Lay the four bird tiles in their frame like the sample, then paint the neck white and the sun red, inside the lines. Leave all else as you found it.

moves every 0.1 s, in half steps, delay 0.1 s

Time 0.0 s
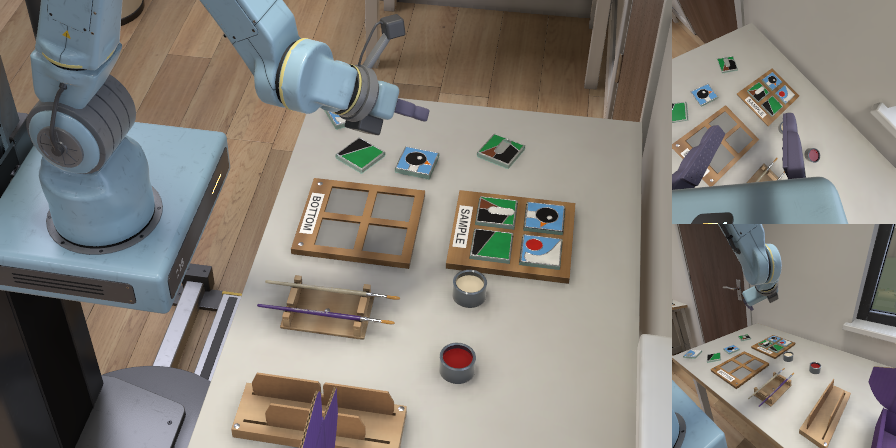C544 R522725533577556530558458431072e432634535

hold
R502504510501498502500
R505508526500494506500
R510516550499488513500
R514524572499482520500
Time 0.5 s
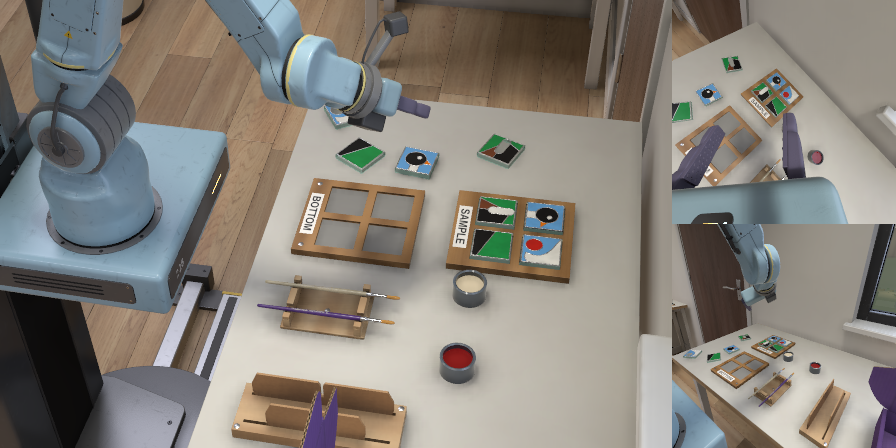C544 R523726536574559532562460432072e433634535

R518528587500478523500
R518530594500478523497
R517532598499478526500
R517530596499478526497
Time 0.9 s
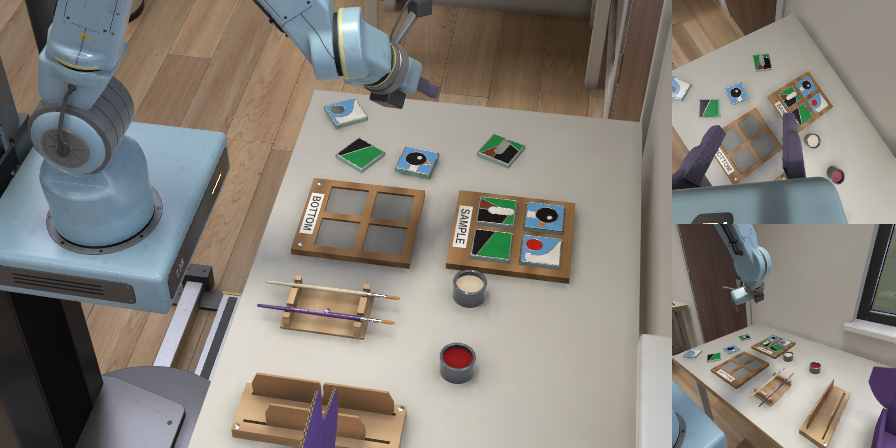C544 R526733556557570543578472444069e440636537

R519530596500478528500
R518530594500478528500
R516528588501480525500
R514526582500482523500
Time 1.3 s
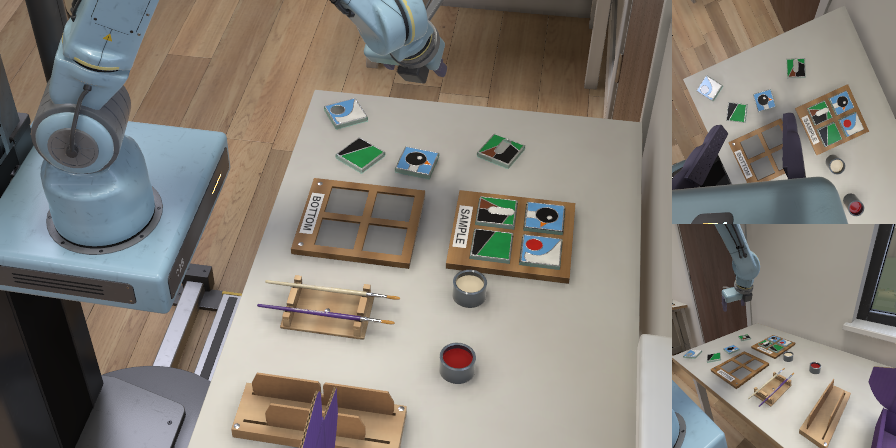C544 R530738574536579549589486456068e453641543

R511520564499486520500
R507514540500492513500
R503506518500496506500
R500502506
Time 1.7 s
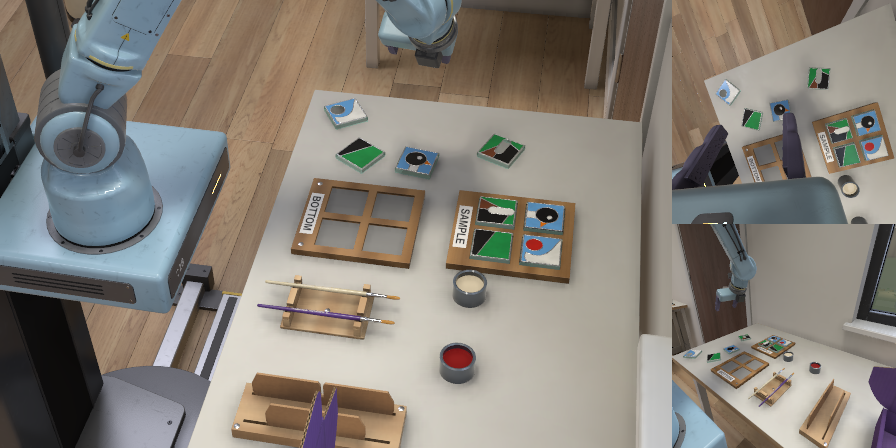C544 R532743589519583552594500466068e462646550

hold
hold
hold
R500504500
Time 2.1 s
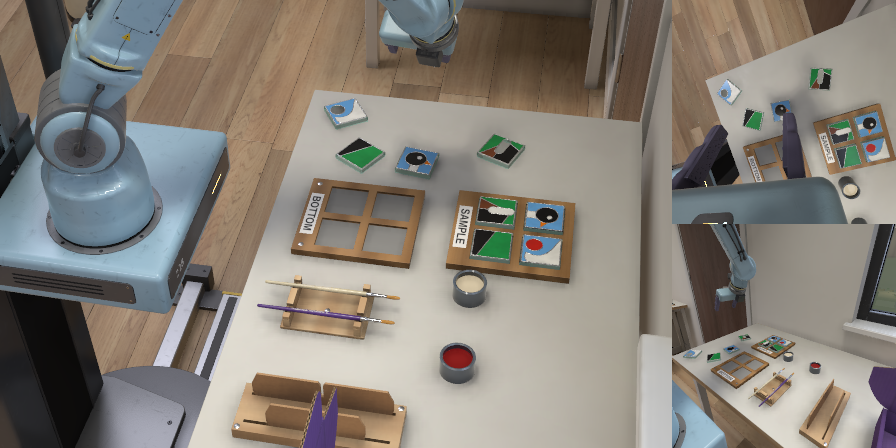C544 R532743589518583552594501467068e462647551

R500512500e500512500
R500522500e498524501
R500532500e498536501
R500542500e500542500
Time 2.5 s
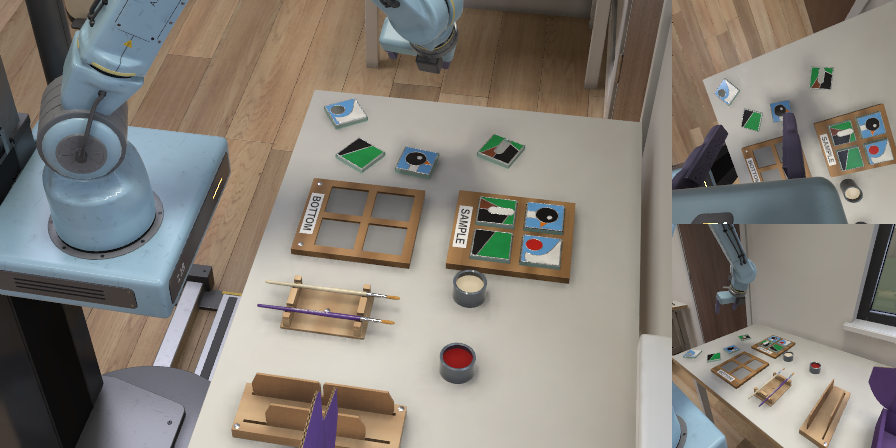C544 R532747589518583552594501467068e463649551

R500552500e506546500
R500552500e506544500
R502544499e504542499
R500540500e500540500
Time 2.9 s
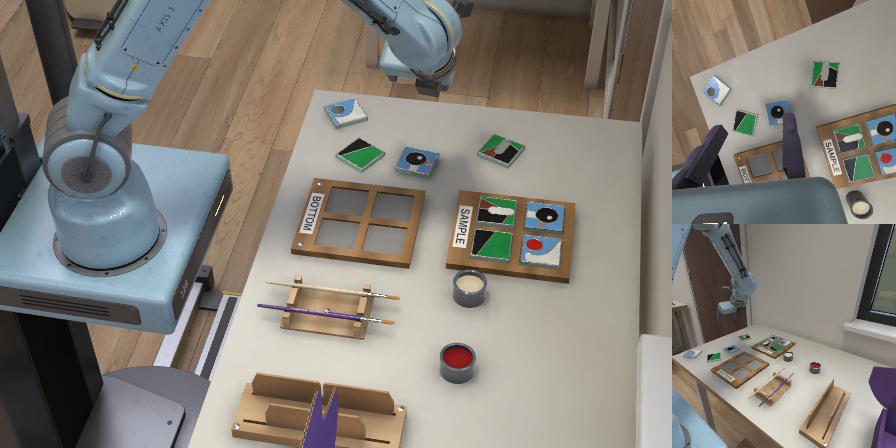C544 R532757589518583552594501467068e463659550

R500538500e498540501
R500538500e498540501
R500542500e500542500
R500544500e502542499
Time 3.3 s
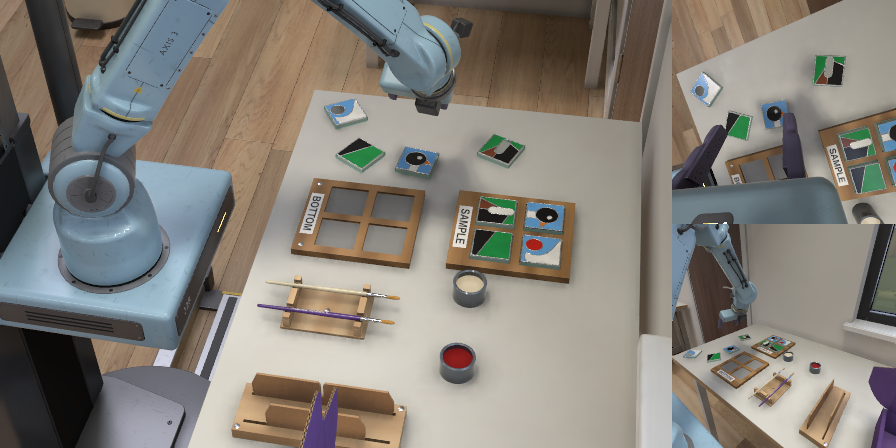C544 R532766589518583552594501467068e463668550

R500538500e500538500
R500540500e500540500
R500540500e500540500
R500538500e500540500
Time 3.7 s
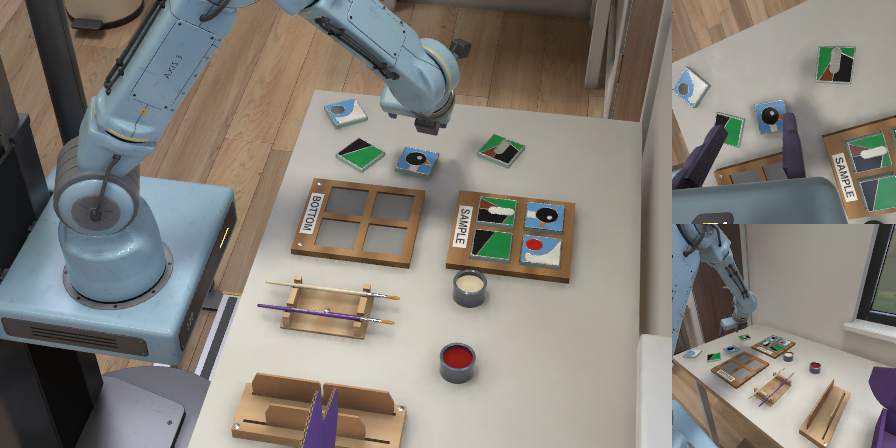C544 R532775589518583552594501467068e464677550

R500540500e500540500
R500540500e500540500
R500538500e498540501
R500538500e498540501
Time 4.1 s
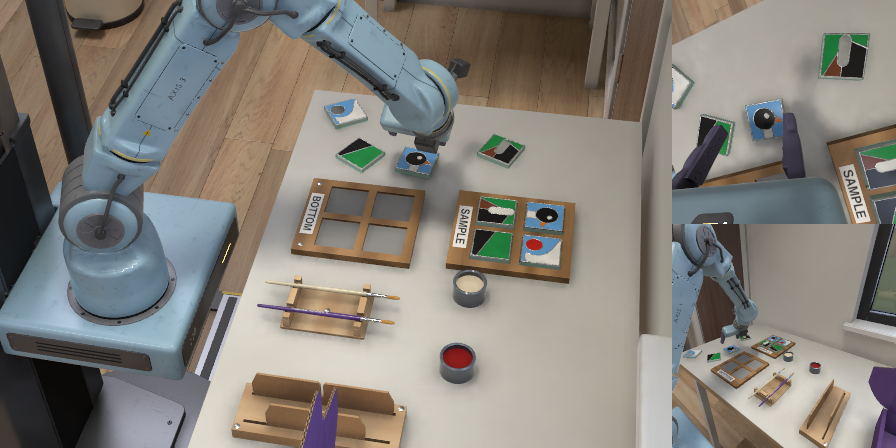C544 R532784589518583552594501467068e464686550

R500534500e496538500
R500524500e492532501
R500514500e494520500
R500504500e500506500
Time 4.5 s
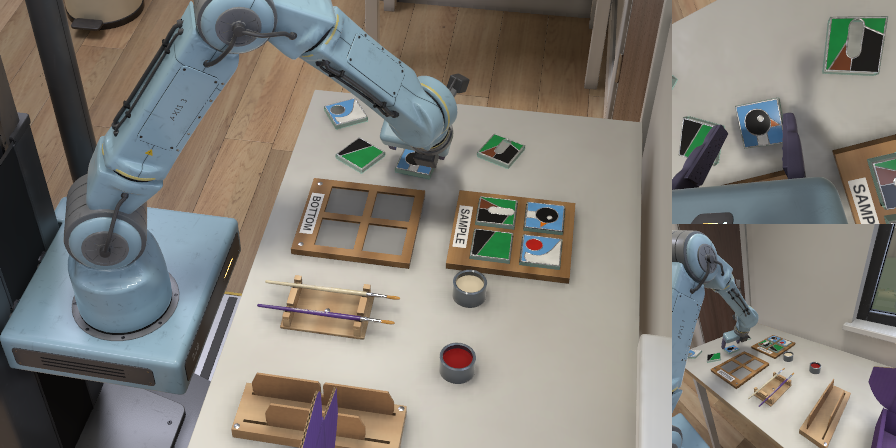C544 R532790589518583552594501467068e463694551

hold
hold
hold
hold
R499508503
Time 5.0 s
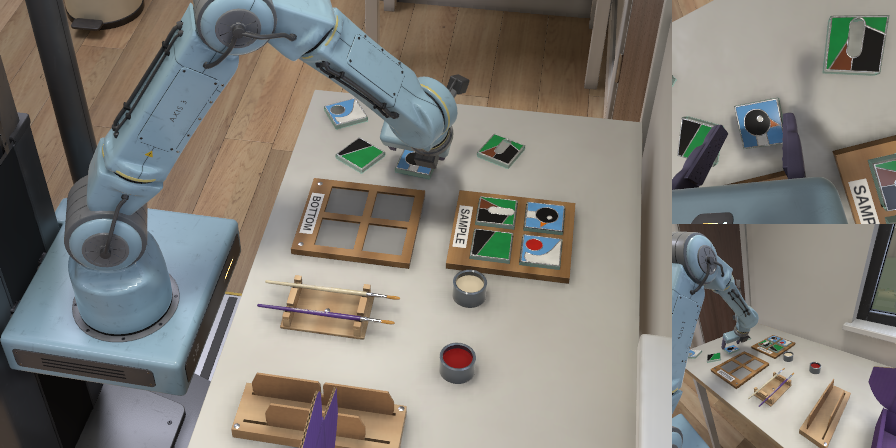C544 R532790589518583552594501467068e462694551

R497516503
R497518503
R498514501
R500512500
